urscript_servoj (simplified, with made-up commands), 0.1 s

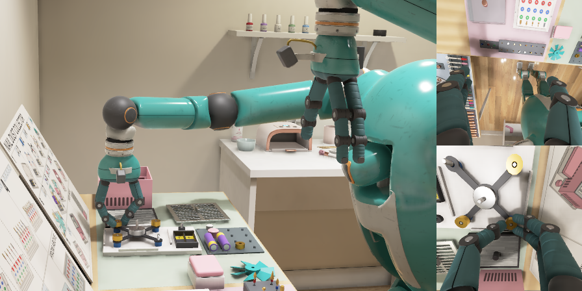R joints 90 43 -53 63 72 -96 36, 629 -193 42, 0 -2 -100, 100 1 0, 9, tips 0 -13 145, 12 13 146, -12 13 146. L joints 115 94 -56 114 -60 111 -35, 384 302 318, 0 0 -100, 0 -100 0, 126, tips 0 75 145, 12 -74 147, -12 -74 147. Torso joints 419. Base. Camera 746 1070 481, -25 -95 -21, -97 25 4
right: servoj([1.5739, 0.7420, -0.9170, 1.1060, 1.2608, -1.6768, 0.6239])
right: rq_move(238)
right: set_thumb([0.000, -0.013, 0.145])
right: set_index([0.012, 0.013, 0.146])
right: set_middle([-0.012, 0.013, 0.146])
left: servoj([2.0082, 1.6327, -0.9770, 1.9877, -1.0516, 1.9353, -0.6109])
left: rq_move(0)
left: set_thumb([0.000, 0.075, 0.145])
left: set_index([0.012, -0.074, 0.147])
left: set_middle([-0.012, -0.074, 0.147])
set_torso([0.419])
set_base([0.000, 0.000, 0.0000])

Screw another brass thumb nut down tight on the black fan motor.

right: servoj([1.5677, 0.7283, -0.8906, 1.0946, 1.2402, -1.6938, 0.8772])
right: rq_move(255)
right: set_thumb([0.000, 0.002, 0.138])
right: set_index([0.012, 0.003, 0.142])
right: set_middle([-0.012, 0.001, 0.141])
left: servoj([2.0075, 1.6333, -0.9773, 1.9878, -1.0518, 1.9347, -0.6117])
set_base([0.000, 0.000, -0.0001])
